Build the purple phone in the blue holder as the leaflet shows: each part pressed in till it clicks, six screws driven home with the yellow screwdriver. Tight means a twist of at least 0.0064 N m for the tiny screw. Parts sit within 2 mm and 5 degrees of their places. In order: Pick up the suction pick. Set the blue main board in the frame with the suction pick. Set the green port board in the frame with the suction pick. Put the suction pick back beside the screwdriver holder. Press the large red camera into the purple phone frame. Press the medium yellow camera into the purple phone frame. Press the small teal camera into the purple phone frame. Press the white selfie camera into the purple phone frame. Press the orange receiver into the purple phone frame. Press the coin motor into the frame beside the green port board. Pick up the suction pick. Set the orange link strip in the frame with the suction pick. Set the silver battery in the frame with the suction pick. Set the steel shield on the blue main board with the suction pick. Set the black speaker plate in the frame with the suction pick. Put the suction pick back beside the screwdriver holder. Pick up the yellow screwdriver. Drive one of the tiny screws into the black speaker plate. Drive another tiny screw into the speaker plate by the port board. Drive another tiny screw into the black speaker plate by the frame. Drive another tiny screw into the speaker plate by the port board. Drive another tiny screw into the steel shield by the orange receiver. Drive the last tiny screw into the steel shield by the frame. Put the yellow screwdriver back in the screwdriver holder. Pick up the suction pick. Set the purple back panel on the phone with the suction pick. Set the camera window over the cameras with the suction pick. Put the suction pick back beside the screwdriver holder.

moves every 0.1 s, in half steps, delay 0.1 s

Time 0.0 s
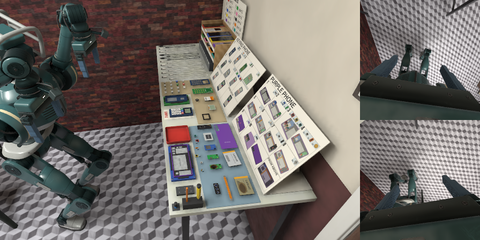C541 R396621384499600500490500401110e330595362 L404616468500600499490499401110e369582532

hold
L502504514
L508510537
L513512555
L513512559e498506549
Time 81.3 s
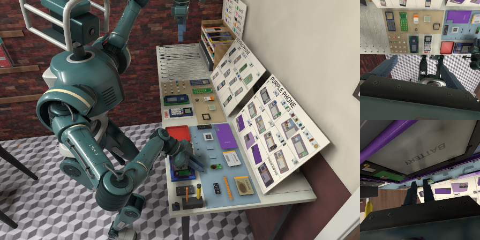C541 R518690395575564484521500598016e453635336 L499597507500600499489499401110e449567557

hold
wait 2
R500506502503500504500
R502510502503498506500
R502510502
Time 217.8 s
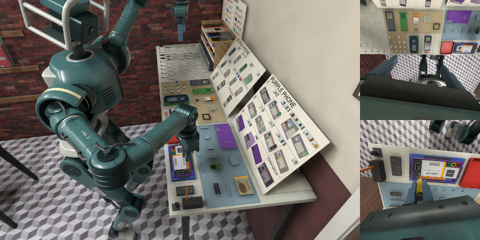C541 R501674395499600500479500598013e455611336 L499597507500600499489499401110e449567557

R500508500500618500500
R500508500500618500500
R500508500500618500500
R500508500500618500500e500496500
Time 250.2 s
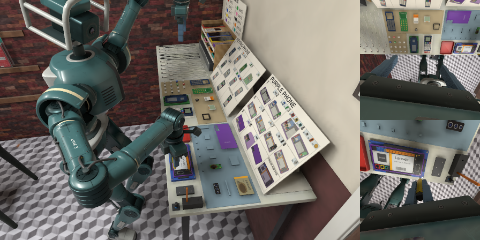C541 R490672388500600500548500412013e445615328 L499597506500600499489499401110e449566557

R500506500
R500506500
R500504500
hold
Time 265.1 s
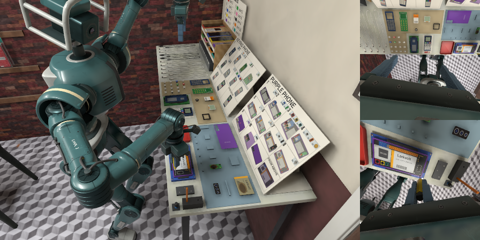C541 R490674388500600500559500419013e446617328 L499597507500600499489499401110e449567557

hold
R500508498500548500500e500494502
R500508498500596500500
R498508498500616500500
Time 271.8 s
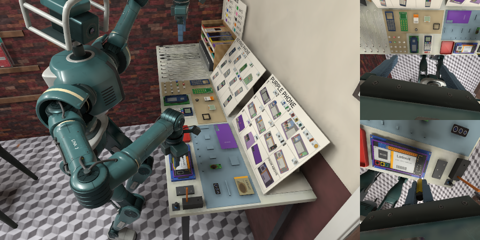C541 R490674388500600500548500412013e445617328 L499597507500600499489499401110e448567557

R500508498500616500500e502500500
R500508498500618500500e498496498
R500508498500618500500e498500498
R500508498500618500500e498502498
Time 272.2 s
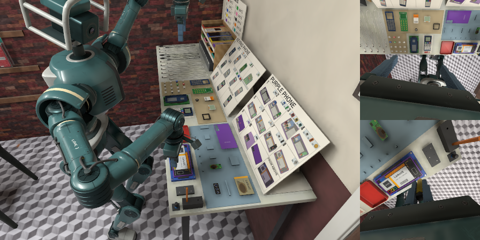C541 R490674388500600500457500410013e445617328 L499597507500600499489499401110e448566557

R500508500500618500500e498504498
R500508500500618500500e498502498
R500508500500618500500
R500508500500618500500
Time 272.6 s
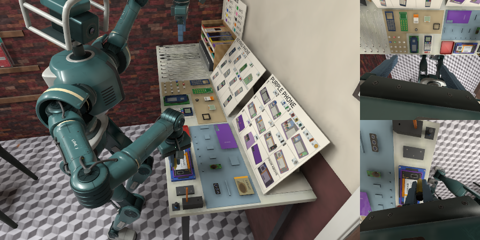C541 R490674388500600500404500474013e446617328 L499597507500600499489499401110e448567557

R500508500500618500500
R500508500500618498500
R500508500500620498500e497500496
R500508500500618500500e497498496
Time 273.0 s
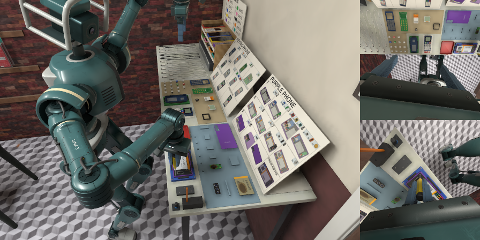C541 R490674388500600499416500555013e446617328 L499597507500600499489499401110e448566557

R500508500500618500500e498500498
R500508500500618500500e500502498
R500508500500620498500e498502498
R500508500500620500500e498504498
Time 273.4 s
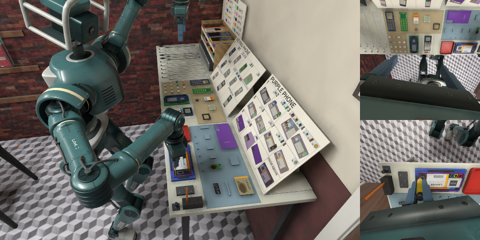C541 R490674388499600500486500599013e446617328 L499597507500600499489499401110e448567557

R500508500500620500500e498504498
R500508500500618500500e500502500
R500508500500618500500
R500508500500618500500
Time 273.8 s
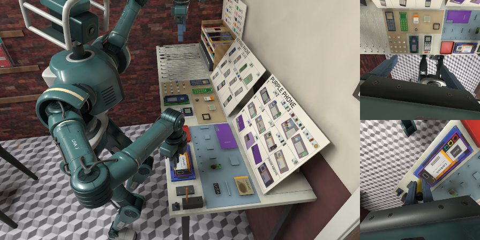C541 R490674388500600500566500575013e446617328 L499597507500600499489499401110e448566557

R500508500500618500500
R500508500500618500500
R500506500500610500500e502498500
R500502500500570500500
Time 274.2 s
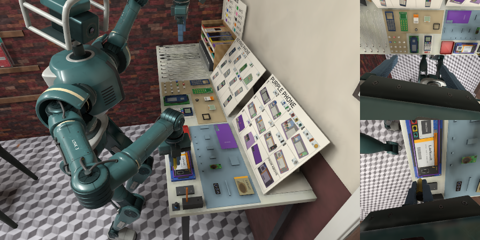C541 R490674388500600500600500500013e446618328 L499597507500600499489499401110e448566557

R500496500502522502500
R500496500502460502500
R500496498500410500500
R498498500500388498500
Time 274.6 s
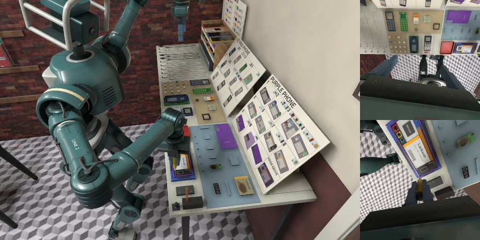C541 R490673388499600501600501493013e445617328 L499597507500600499489499401110e448567557

R498498500500384500500
R500500500500386500500e502496500
R500500500500384500500
R500500498500384500500
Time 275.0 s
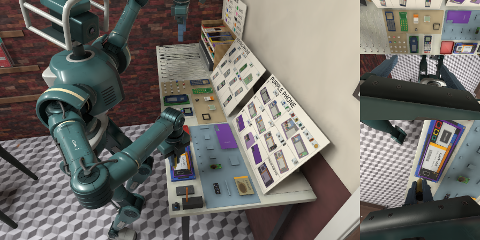C541 R490673388499600500573500569013e445618328 L499597506500600499489499401110e448566557

R500502498500382500500
R500500500500384500500
R500500500500386500500e500496498
R500500500500386500500
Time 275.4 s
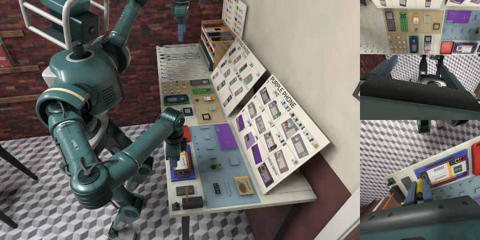C541 R490673388499600500485500599013e445618328 L499597506500600499489499401110e448566557

R502500500500384500500
R502500500500384500500
R500500500500384500500e500498498
R500500500500384500500
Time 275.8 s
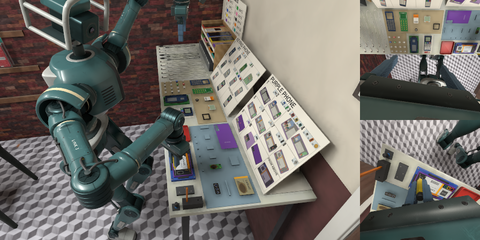C541 R490673388500600500422500563013e446618328 L499597507500600499489499401110e448566557

R500500500500384500500
R500500498500384502500
R500500500500382502500e502498500
R502500500500384500500
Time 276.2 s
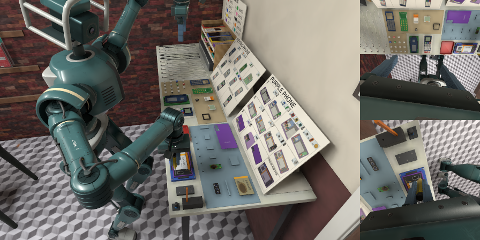C541 R490673388500600500402500483013e445618328 L499597507500600499489499401110e448566557

R502500500500384500500
R500500500500384500500
R500500502500382500500e502498500
R500500502500382500500
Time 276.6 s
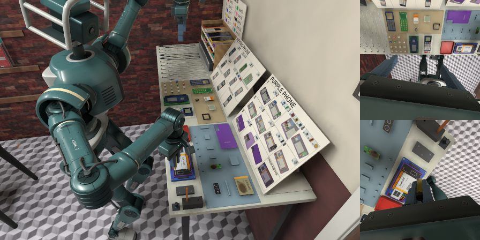C541 R490673388500600500458500409013e445618328 L499597507500600499489499401110e448566557

R500502500500384502500
R500504500500386502500e500500498
R500502500500392500500
R500502500500430500500
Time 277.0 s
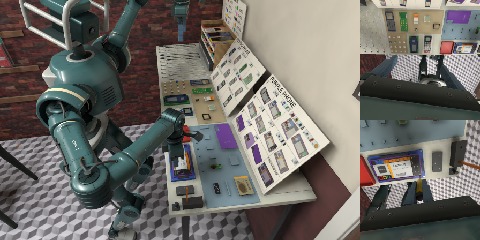C541 R490673388499600500531501405013e445618328 L499597507500600499489499401110e448567557

R498504500500474500500
R500506500
R500508500500500500500
R500508500
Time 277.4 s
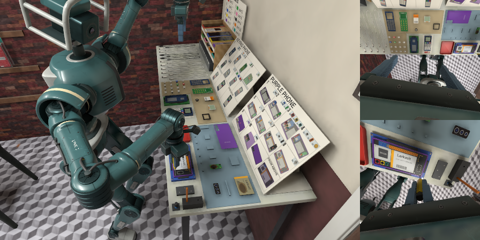C541 R490674388500600500558500419013e445618328 L499597507500600499489499401110e448566557

hold
hold
hold
hold
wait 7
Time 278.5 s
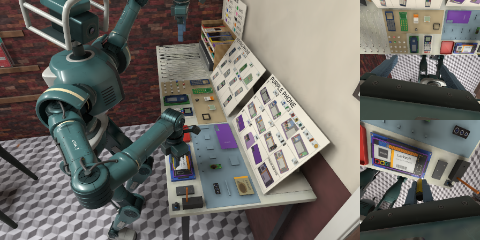C541 R490674388500600500559500419013e446618328 L499597507500600499489499401110e448567557

hold
hold
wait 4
R500508500500548500500
R500508500500596500500e500496498
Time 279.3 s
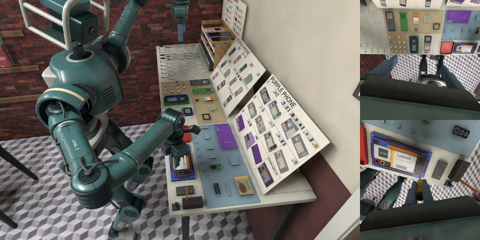C541 R490674388500600500556500417013e446618328 L499597507500600499489499401110e448566557

R500508500500614500500
R500508500500618500500
R500508498500618500500
R500508498502618500500
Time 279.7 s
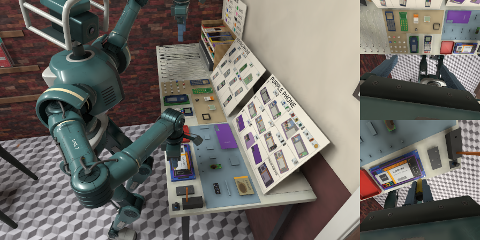C541 R490674388500600500487500401013e446618328 L499597507500600499489499401110e448566557

R500508498502618500500
R500508500500620500500e502500502
R500508500500620500500e500496500
R500508500500618500500
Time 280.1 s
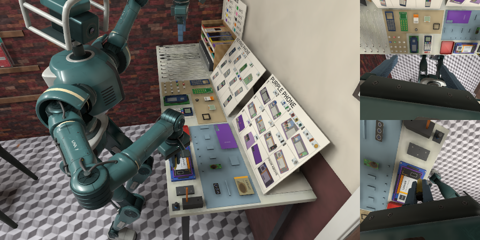C541 R490674388500600500411500454013e445618328 L499597507500600499489499401110e448567557

R500508500500616500500
R500508500500618500500
R500508500500620500500
R498508500500620498500e498502498
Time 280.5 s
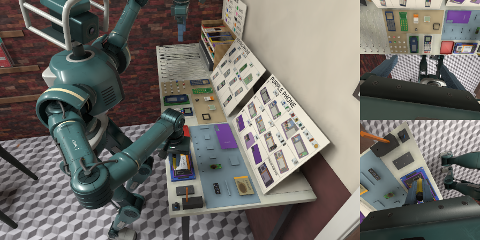C541 R490674388499600500407499536013e445618328 L499597507500600499489499401110e448567557

R500508500500620498500e500496500
R500508500500620500500
R500508500500620500500
R500508500500618500500
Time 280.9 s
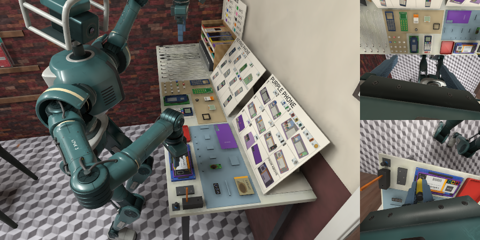C541 R490674388500600500466500594013e445618328 L499597507500600499489499401110e448566557

R500508500500618500500
R500508500500620500500
R500508500500620500500e502498502
R500508500500618500500e500496500
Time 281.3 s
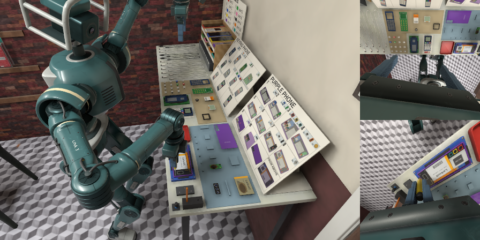C541 R490674388500600500549500587013e445618328 L499597507500600499489499401110e448567557

R500508500500618500500
R500508500500618500500
R500508500500618500500
R500508500502612500500
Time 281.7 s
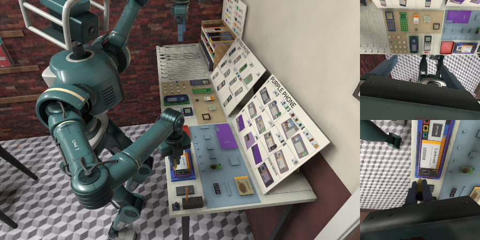C541 R490674388500600500595500531013e446619328 L499597507500600499489499401110e448566557

R500502500502572502500
R500496500500522502500e500492498
R500494500500458500500
R500494500500410500500
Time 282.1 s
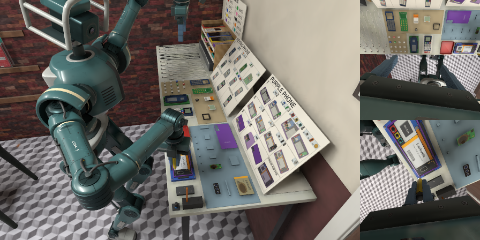C541 R490674388499600500598501481013e445619328 L499597506500600499489499401110e448566557

R498498500500390500500
R500500500500384500500
R500500500500384500500e502496502
R500500498500386500500
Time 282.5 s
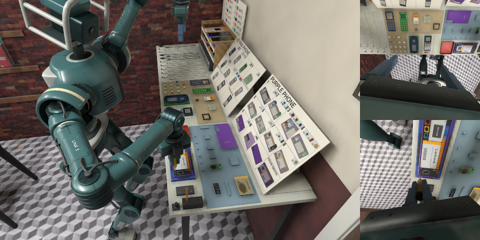C541 R490673388499600500579501561013e446618328 L499597507500600499489499401110e448566557

R500500500500384500500
R500500500500384500500
R500500500500384500500
R500500498500384500500e497494496
